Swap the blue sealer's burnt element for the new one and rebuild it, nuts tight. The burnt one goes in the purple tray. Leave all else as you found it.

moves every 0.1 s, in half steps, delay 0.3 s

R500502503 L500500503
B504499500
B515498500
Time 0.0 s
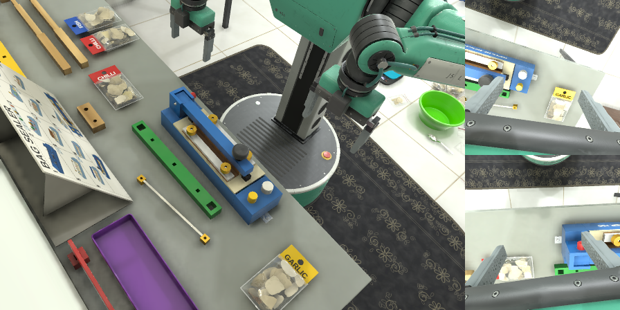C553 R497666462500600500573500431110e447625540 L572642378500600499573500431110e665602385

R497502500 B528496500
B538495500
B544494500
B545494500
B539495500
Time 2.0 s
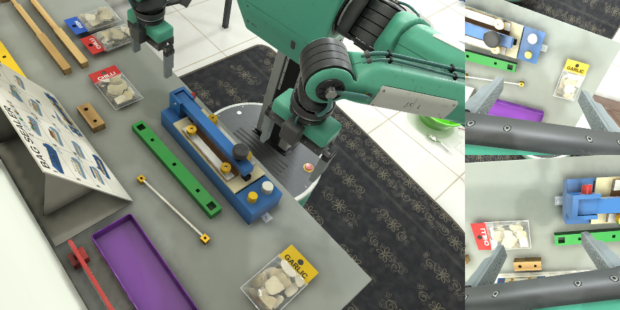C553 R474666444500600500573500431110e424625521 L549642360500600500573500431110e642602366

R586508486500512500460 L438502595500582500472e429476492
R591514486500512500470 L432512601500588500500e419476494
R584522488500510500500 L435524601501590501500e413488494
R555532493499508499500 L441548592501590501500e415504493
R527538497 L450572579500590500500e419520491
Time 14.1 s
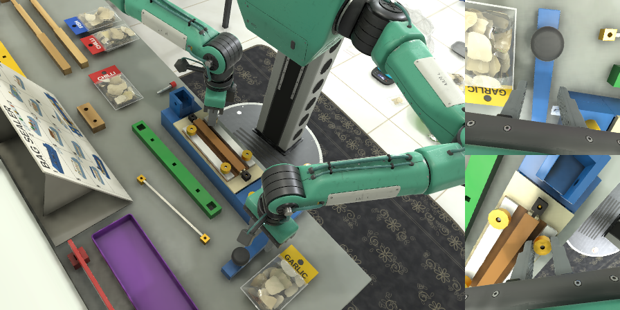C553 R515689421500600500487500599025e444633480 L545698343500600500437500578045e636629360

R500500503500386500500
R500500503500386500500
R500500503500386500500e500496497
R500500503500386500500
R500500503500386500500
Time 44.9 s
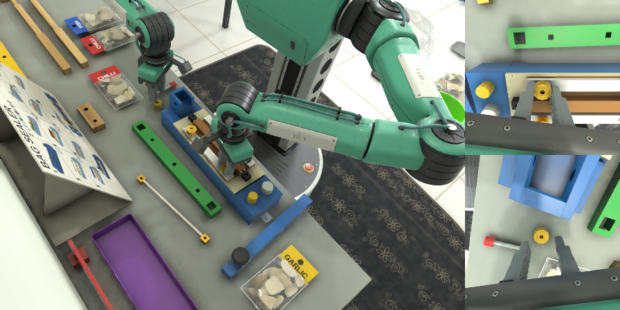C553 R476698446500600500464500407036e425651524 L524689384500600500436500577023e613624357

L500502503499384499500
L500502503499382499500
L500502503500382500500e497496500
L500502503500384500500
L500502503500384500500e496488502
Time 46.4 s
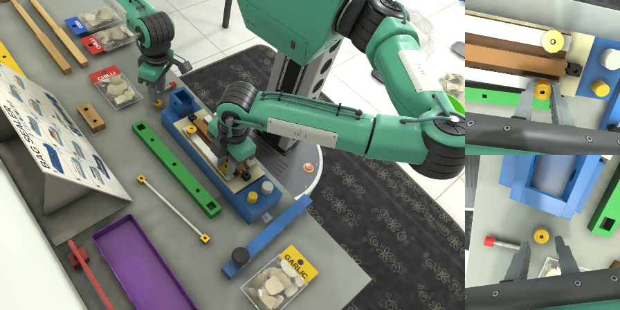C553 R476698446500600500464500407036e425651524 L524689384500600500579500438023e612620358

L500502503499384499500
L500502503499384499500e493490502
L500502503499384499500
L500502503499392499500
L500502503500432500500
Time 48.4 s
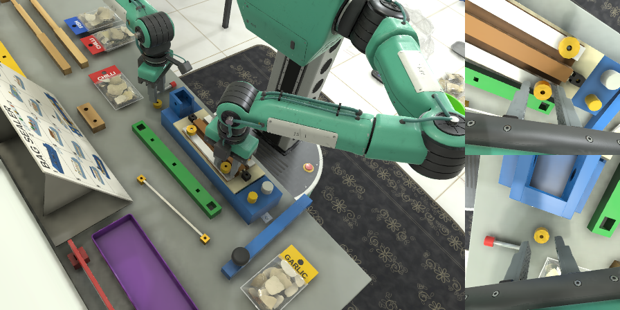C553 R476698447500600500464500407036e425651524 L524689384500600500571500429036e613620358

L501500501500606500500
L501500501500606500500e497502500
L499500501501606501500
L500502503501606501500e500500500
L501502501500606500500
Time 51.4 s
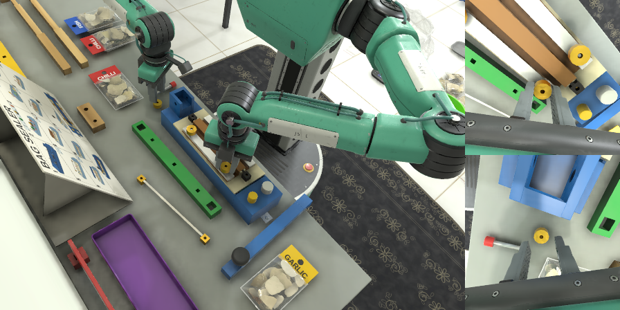C553 R476698446500600500464500407036e425651524 L524689384499600500599501489025e613619358

L500500503500394500500
L500500503500400500500e499490501
L500496503500438500500
L500494503
L500496503
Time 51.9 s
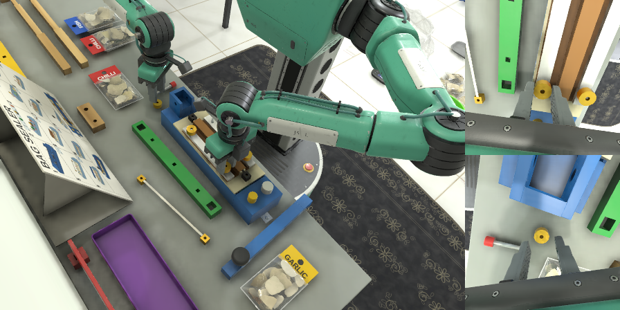C553 R476698446500600500464500407036e425651524 L524689384500600500563499578025e612618358

hold
hold
R503478500 L500486503
R504450496500502500500 L501472499
R512428484 L506462476
R524420468500504500500 L512462446500502500500
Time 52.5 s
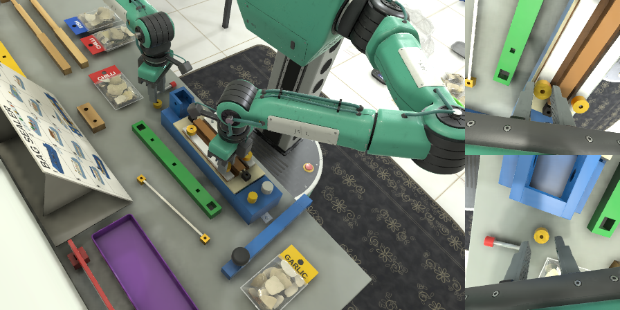C553 R476698447500600500464500407036e425651524 L524688384500600500556499583025e612617358

R541430446e517452418 L517476413500504500500
R553448427501504501500 L522496390500506500500e534502501
R560472417 L523528388500506500500e528514499
R564494415500504500500 L521560403499506501500e514526497
R563512416 L515592433497506500500e504536496
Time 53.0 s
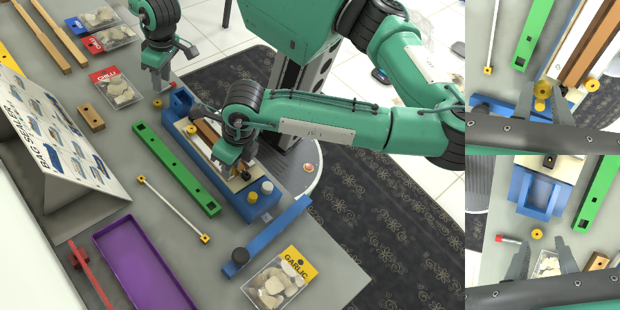C553 R483678437500600500462500408036e429640506 L527679369500600501558499582025e620616359

R559522421497504500500 L507604463497506500500e491540495
R543536441 L502594486e490534496
R527548465 L501570499
R512552487 L499540504
R503544500 L499518504500502500500
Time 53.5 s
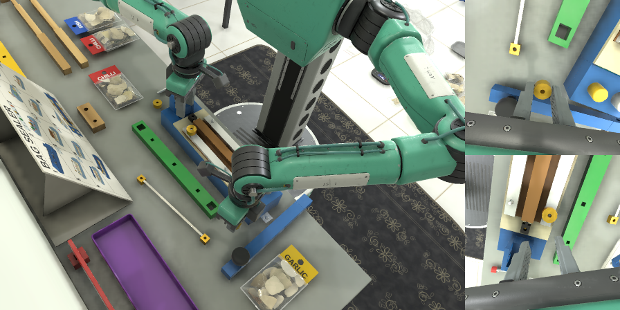C553 R500679414500600501459501409036e442640483 L531700349500600501562499578025e621625358

R499526504
L502504504
hold
hold
hold
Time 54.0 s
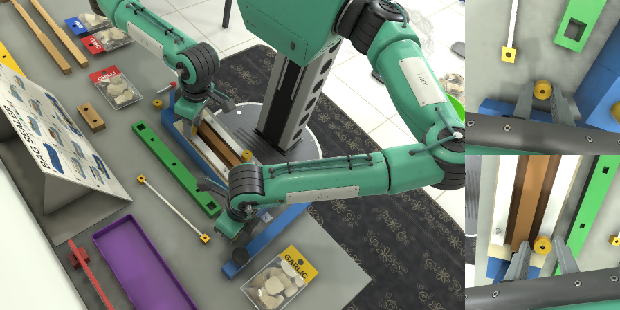C553 R502689410500600500458500409036e443645482 L531707349500600500563500578025e621628357

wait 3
R499502504500452500464 L502504504500500500511
R497502503500404500500
R497500503500388500500e499482499 L500502503
R499500504500388500500 L499496501
R499500504500386500500 L499480501
R499500504500386500500 L500466503500508500500
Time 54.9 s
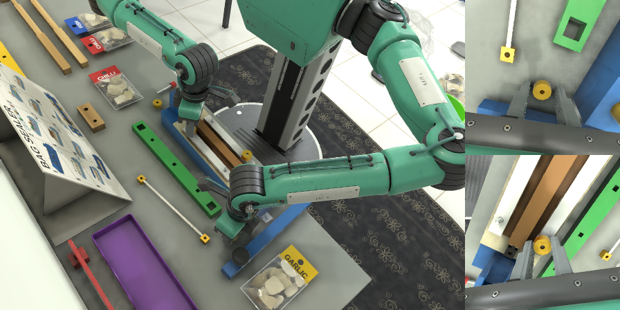C553 R502689411500600500504500400025e443644482 L531708349500600500563500578036e621628357

R499500504500386500500e501482496 L502474504500546500500
R497500503500386500500 L500490503500586500500e497492500
R497500503500386500500 L500498503500604500500e490494499
R497500503500388500500 L499498501500608500500
R499500504500388500500 L500498503500610500500
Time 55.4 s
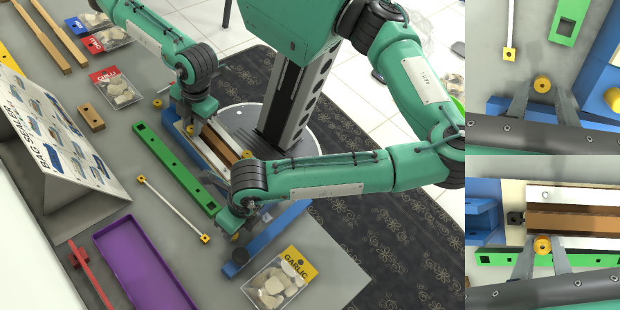C553 R502689411500600500591500457024e442641482 L531703349500600500580500560036e622626358

R499500504500386500500 L500496503500610500500e497498500
R499500504500386500500 L500498503500610500500
R499502504500386500500 L500498503500608500500e497496500
R499502504500386503500 L500498503500608500500
R499502504499386501500 L499496501501610501500
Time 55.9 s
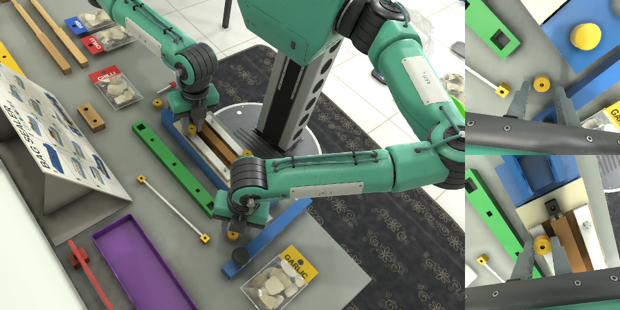C553 R502689411501600500580500560024e442640482 L531702349500600500592500461036e622627358

R499502504500386500500e500488500 L500498503501610501500e494498500
R499502504500386500500 L500498503500608500500
R499502504500388500500 L500496503499608501500
R499502504500388500500 L500498503500608500500e500498500
R499502504500386500500 L500498503500608500500
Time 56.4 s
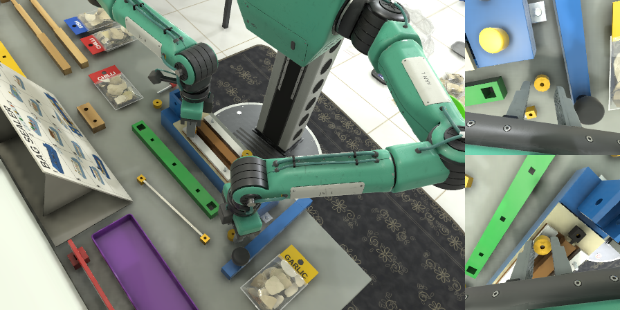C553 R502689410501600500483500599024e442638482 L531701349500600500512500401036e622627358

R499502504500386500500 L499498501500610500500
R497502503500386500500e500488500 L500498503500610500500e494498500
R497502503500386500500 L500496503501608501500
R497502503500386500500 L500496503501608501500e497496500
R497502503500394500500 L501500501500610500500
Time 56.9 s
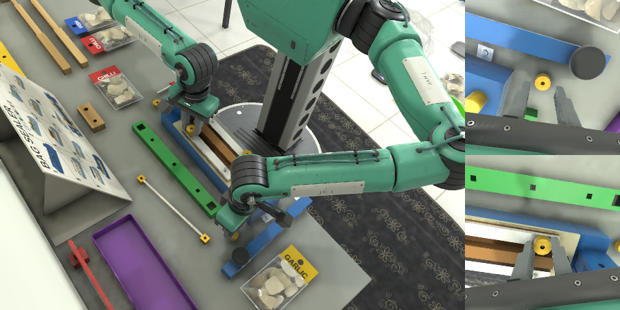C553 R502689410500600500405500531024e442637482 L531700349500600500420500440036e622627358

R497502503500436500500 L499498501499610501500
R497502503500478500500 L500498503500608500500e500498500
L500496503500608500500
L497496503501602501500e497494500
L500500503501562501500
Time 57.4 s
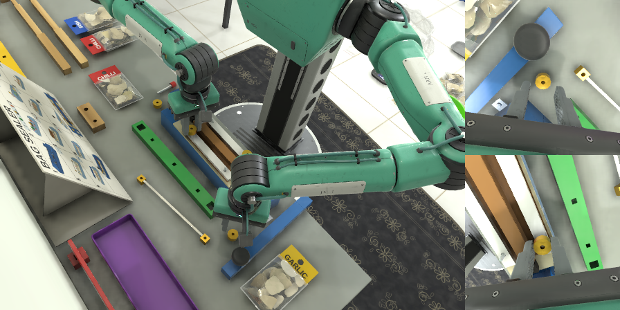C553 R502689410500600500413500450024e442637482 L531700349500600500408500539036e622627358

L500500503500520500500
hold
hold
hold
hold
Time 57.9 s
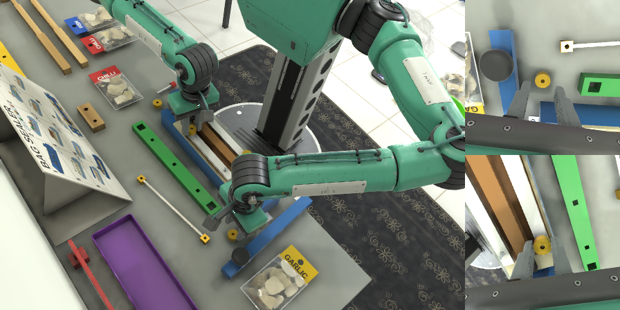C553 R502689410500600500414500449024e442637482 L531699349500600501445499584036e622627358

hold
L497500503
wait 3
R499502504500552500512e499494501
R499500504500602500500
R500500503500616500500
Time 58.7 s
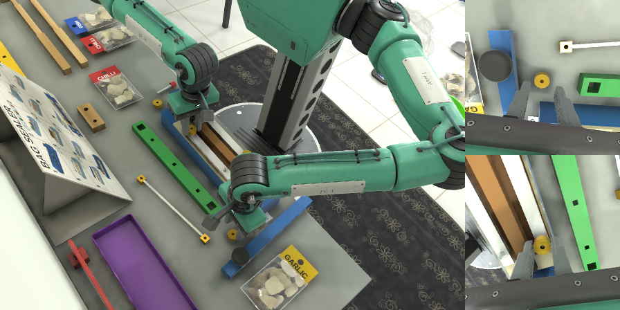C553 R502689410500600500414500449024e442637482 L531699349500600501445499583036e622627358

R501502501500616500500e501500499
R500502503500616500500
R500502503500616500500
R500502503500616500500e500500500
R500500503500616500500
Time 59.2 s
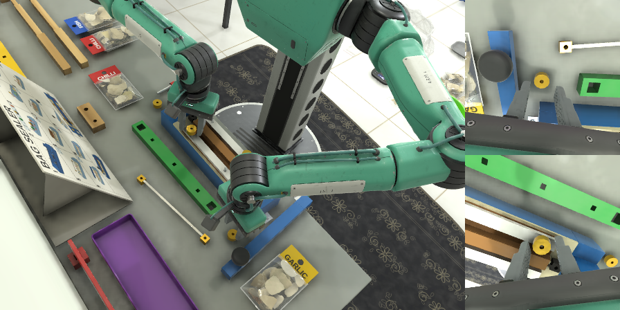C553 R502689411500600500413500550036e442638482 L531699349500600501445499583036e622626358

R500500503500618500500
R500502503500618500500e500498497
R500500500500616500500
R501498501500616500500 L501500501
R500498503500616500500
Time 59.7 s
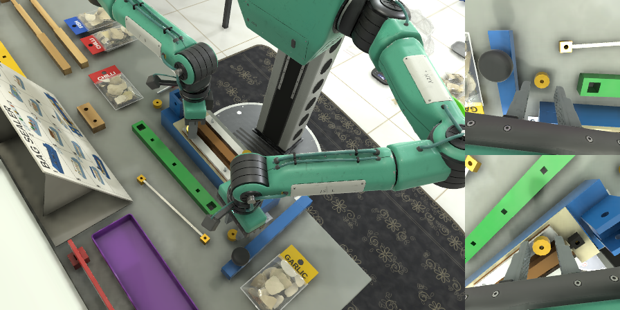C553 R502689411500600500507500600036e442639482 L531699349500600501445499583036e622627358

R499502504500616500500
R500502503500616500500e503498497
R500502503500616500500
R500502503500618500500
R500502503500618500500
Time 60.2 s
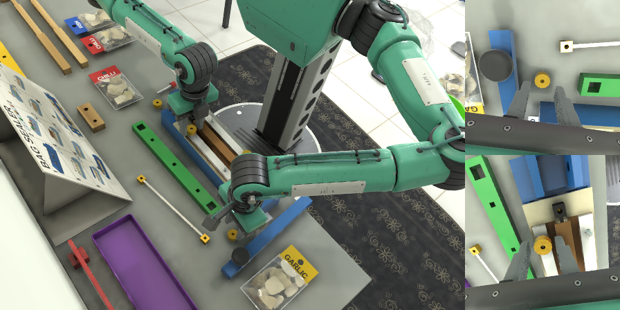C553 R502689411500600500593500538036e442640482 L531699349500600501445499583036e622627358

R500502503500616500500e501500499
R500502503500616500500
R500500503499616501500
R501500501499616501500
R500500503499616499500e503502497
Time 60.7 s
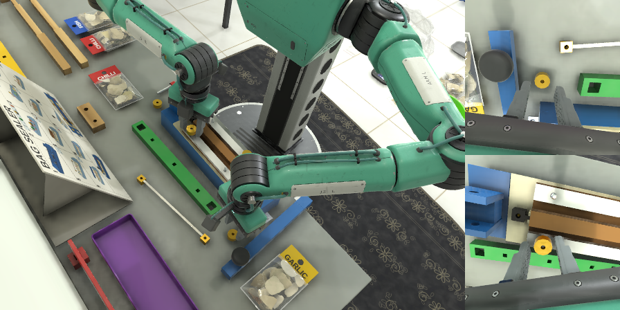C553 R502689411500600500574500433036e443642482 L531699349500600501445499583036e622627358

R499502501499600499464
R499502501500518500500
R500502503500430500500
R500500503500390500500
R500500503500384500500e500482497
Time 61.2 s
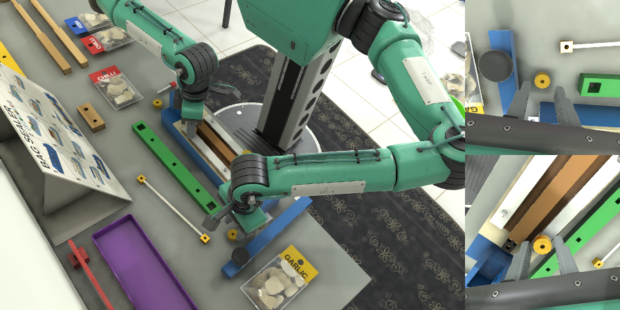C553 R502689411500600500513500401025e443644482 L531699349500600501445499583036e622627358

R500500503500384500500
R499500504500382500500
R499500504500382500500
R499500504500384500500e500488500
R499500504500384500500
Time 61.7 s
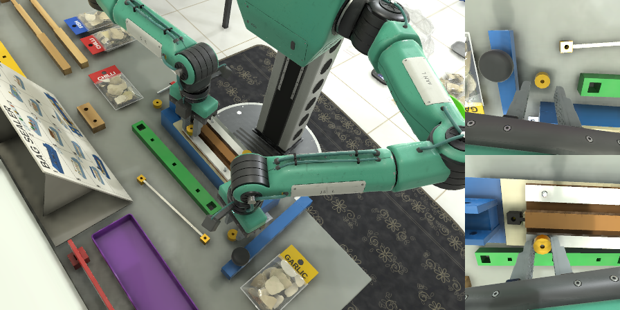C553 R502689410500600500590500457025e443642482 L531699349500600501445499583036e622627358

R499500504500384500500
R499500504500384500500
R499500504501382501500e500486497
R499500504501382501500
R499500504500384500500
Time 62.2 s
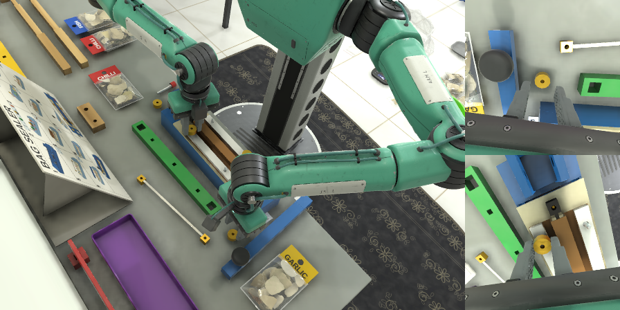C553 R502689410501600500578500563025e443640482 L531699349500600501445499583036e622626358

R497502503500384500500e499490501
R497502503500384500500
R497502503499384501500
R497502503499384501500
R497502503500382500500e499486499
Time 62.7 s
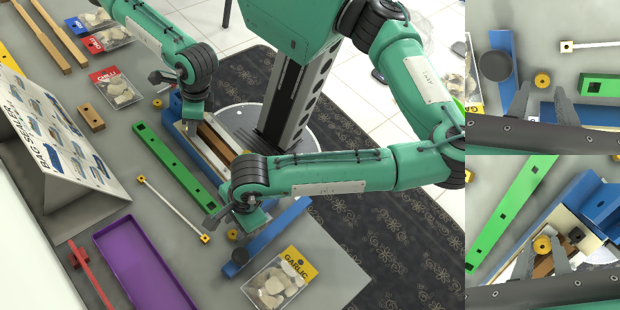C553 R503689411501600500477500597025e443638482 L531699349500600501445499583036e622626358

R497502503500382500500
R497502503499384501500
R497502503499384501500
R497502503500384500500e501490499
R499502501500392500500
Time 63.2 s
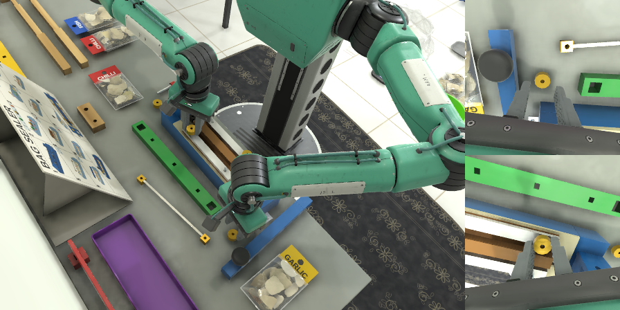C553 R502689411500600500402500522025e442637482 L531699349500600501445499583036e622628358

R499502501500432500500
hold
hold
hold
R499502501500550500512
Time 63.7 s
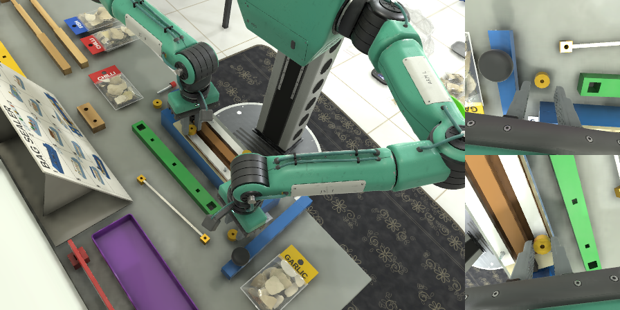C553 R502689411500600500414500450025e442637482 L531699349500600501445499583036e622627358

R499502501500600500500e500498500
R500500503500616500500
R502500504499616501500
R502502504500616500500e500500500
R500502503500616500500
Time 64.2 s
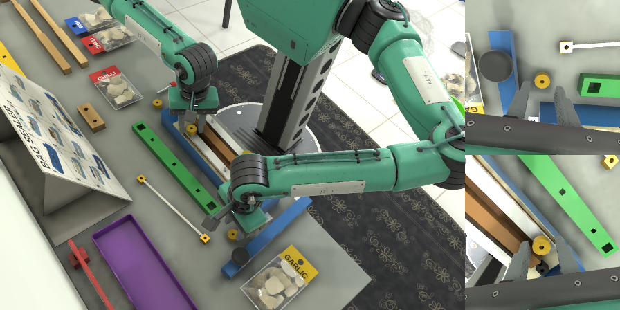C553 R502689411500600500402500518037e442637482 L531699349500600501445499583036e622627358

R499500501500616500500
R500502503500616500500e500500500
R500502503500618500500
R501500501500616500500
R501500501500616500500e500500500
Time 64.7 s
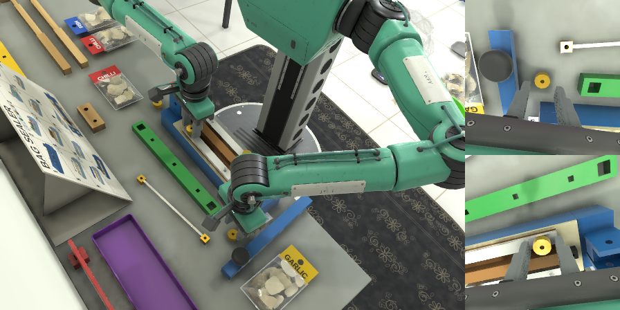C553 R502689411500600500463500593037e442638482 L531699349500600501445499583036e622627358

R500500503499618501500
R500500503499618501500
R500502503500616500500e499502501
R500502503500616500500
R500502503500616500500e499502501
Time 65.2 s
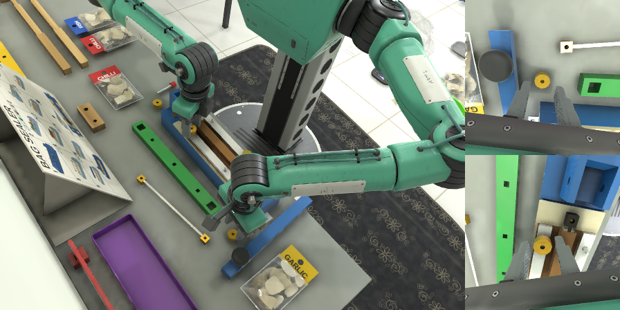C553 R502689411500600500568500574037e443640482 L531699349500600501445499583036e622626358

R500502503499616499500
R500500503499616499500e499504501
R500500503500616500500
R500500503500618500500e501502499
R500502503500618500500
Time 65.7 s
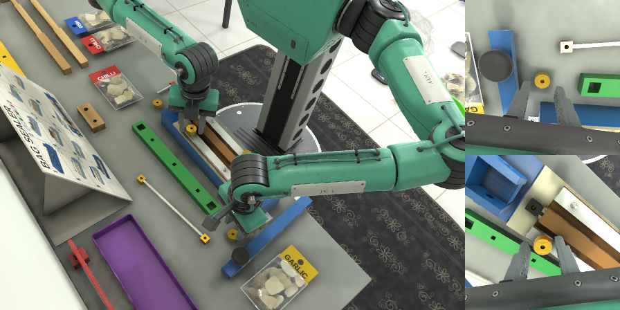C553 R502689411500600500596500472037e443641482 L531699349500600501445499583036e622627358

R500502503500616500500
R500502503500616500500e500504500
R499500501497600500464
R499500501499518501500
R500500503500428500500
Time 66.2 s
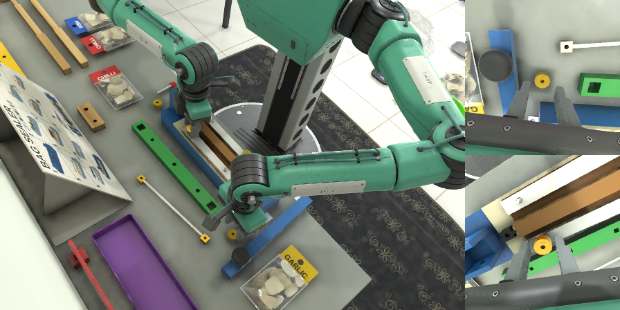C553 R502689411500600501516501401037e443643482 L531699349500600501445499583036e622627358

R500502503500390500500e500482497
R500502503500384500500
R502502504500384500500
R502502504500382500500
R500502506501382501500
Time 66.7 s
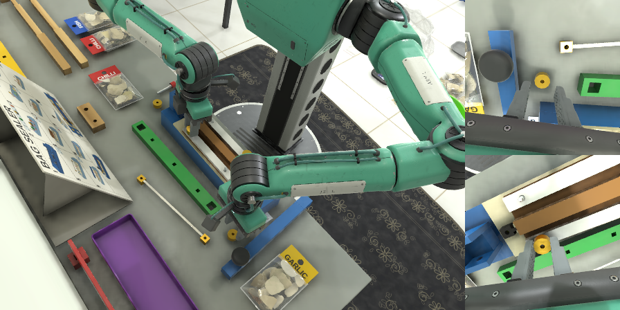C553 R502689410500600499563500422023e443642482 L531699349500600501445499583036e622627358

R499502504501384501500e500484497
R499502504501384501500
R499502504501384501500
R499502504501384501500
R499502504501382501500e500488500
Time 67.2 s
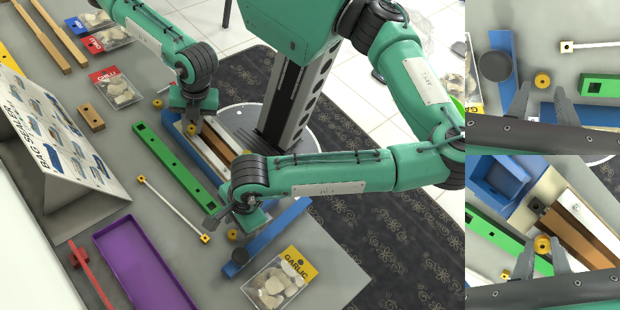C553 R502689410500600500597500523023e442640482 L531699349500600501445499583036e622628358

R499502504501382501500
R499502504501384501500
R497502503500384500500
R497502503500384500500e499488499
R497502503499384501500
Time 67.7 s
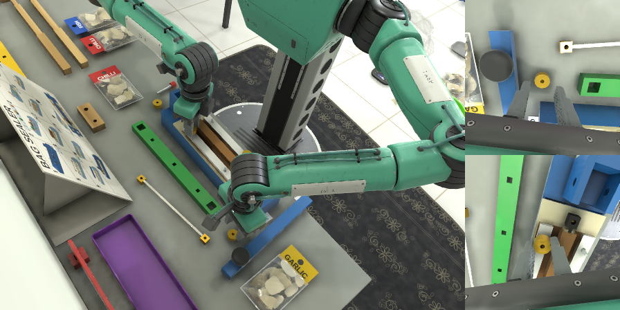C553 R503688410501600500522500598023e443639482 L531699349500600501445499583036e622626358

R497502503499382501500
R497502503499382501500e501490499
R497502503499384501500
R497502503499384501500
R499502501500384500500
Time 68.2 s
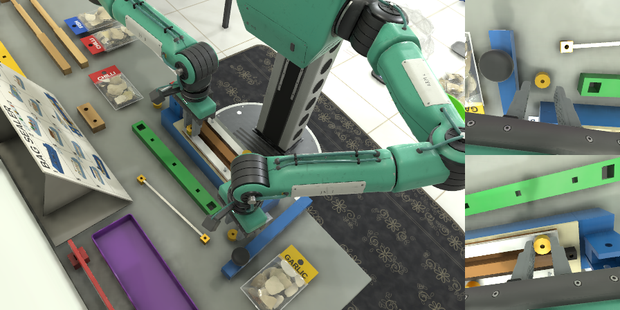C553 R502688411500600500421500562023e442637482 L531699349500600501445499583036e622627358

R499502501500384500500e501490499
R499502501500392500500
R499502501500432500500
hold
hold
